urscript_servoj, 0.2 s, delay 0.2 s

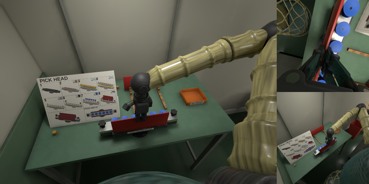R joints 116 55 56 139 91 71 0, 492 -191 1005, 0 0 -100, 98 -19 0, 6. Torso joints 722. Base. Head -22 44. Camera 128 -32 1574, 67 -27 -70, -38 -93 0
servoj([2.0236, 0.9606, 0.9780, 2.4192, 1.5821, 1.2381, 0.0040])
rq_move(242)
set_torso([0.722])
set_base([0.000, 0.000, 0.0000])
set_head([-0.3844, 0.7684])

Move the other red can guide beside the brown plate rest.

servoj([2.1307, 0.9850, 1.0662, 2.4083, 1.7572, 1.3334, -0.0529])
rq_move(255)
